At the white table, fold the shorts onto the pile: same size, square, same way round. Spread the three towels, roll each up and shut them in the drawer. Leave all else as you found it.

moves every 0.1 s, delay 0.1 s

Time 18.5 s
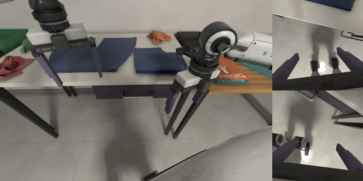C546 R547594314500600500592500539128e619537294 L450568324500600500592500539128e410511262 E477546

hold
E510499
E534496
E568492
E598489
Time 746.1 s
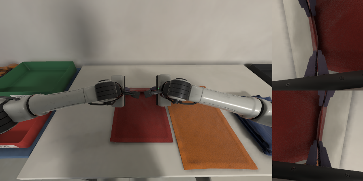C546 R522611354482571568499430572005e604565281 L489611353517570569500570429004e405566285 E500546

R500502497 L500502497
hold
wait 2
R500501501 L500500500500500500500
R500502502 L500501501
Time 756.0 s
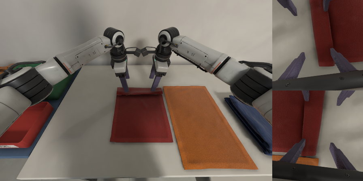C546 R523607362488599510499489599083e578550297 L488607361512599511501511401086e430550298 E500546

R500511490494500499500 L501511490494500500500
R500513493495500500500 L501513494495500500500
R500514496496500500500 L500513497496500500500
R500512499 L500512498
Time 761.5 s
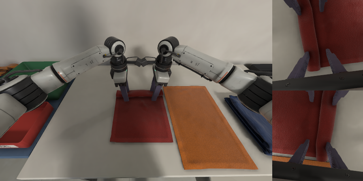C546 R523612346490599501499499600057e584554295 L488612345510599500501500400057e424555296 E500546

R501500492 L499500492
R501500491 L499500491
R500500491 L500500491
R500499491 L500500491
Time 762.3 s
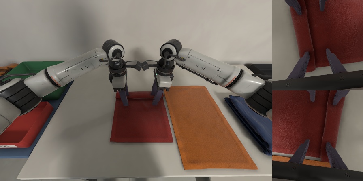C546 R523612338489599500498500600057e589556293 L488612337510599500501500400057e420557295 E500546

R500499493499500500500 L500499492
R500500495 L500500494
R500500497
hold
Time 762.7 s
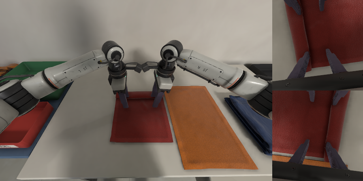C546 R523612335489599499498501600057e590556292 L488612334510599500501500400057e419557294 E500546

hold
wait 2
R500494502
R500488504500500500493
R500490509
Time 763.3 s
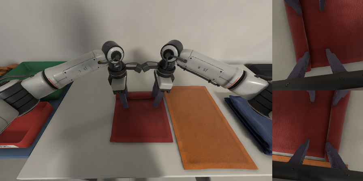C546 R523611336489599499498501600057e590556292 L488612334510599500501500400057e419557294 E500546

R499495515500500500485
R499497520
R499498524501501501493
R499498527
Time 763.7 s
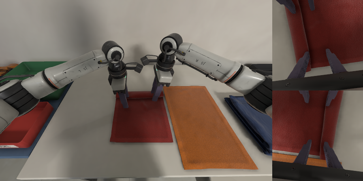C546 R523608341489599499498501600042e587553294 L488612334510599500501500400057e419557294 E500546

R499499529501500500492
R499499528501500500500
R499500527 L500499500
R500504526 L500493502
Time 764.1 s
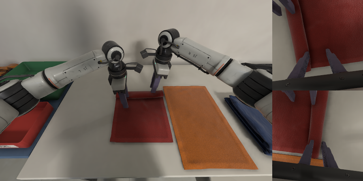C546 R523607355488599499499500600027e576549298 L488612334510599500501500400057e419557294 E500546

R499509524 L500488504500500500493
R500515516 L500490509
R501519507 L500494514500501499486
R501518501 L501496520
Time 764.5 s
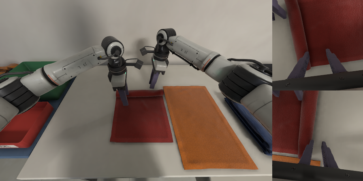C546 R522611363488599500499500600027e569549299 L488608336510599500501500400057e420555295 E500546

R500514500 L502498524500500500484
R500508499 L502499528500500500500
L501499530500500499493
R500501500 L501499529
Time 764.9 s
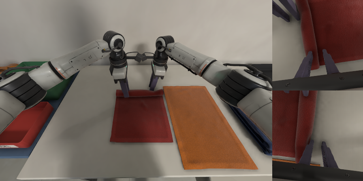C546 R522616363488599500499500600026e569552298 L488607348511599499500499400028e428551298 E500546

L501500528
L501504527
L500509525
L499515517
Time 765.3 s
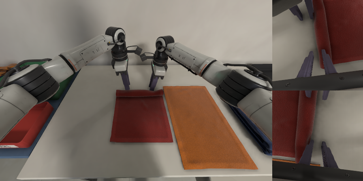C546 R522617363488599500499500600026e569552298 L489608359512599499500499400028e437548299 E500546

L499519508
L499519502
L500515500
L500508500
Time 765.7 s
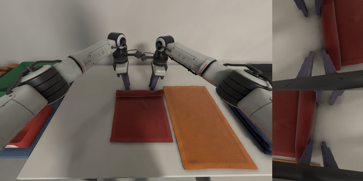C546 R523617363488599500499500600026e569552298 L488615363512599499500499400028e442550299 E500546

L500503500
hold
hold
hold
R500500498 L500500497
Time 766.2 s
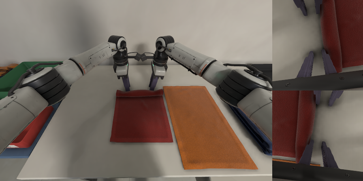C546 R522617363488599500499500600026e569552298 L488617363512599499500499400028e442551299 E500546

R499498496 L500498495
R499496493499500501500 L499497493501499499500
R500494492 L500495492
R500494491500500500500 L500494491500500500500
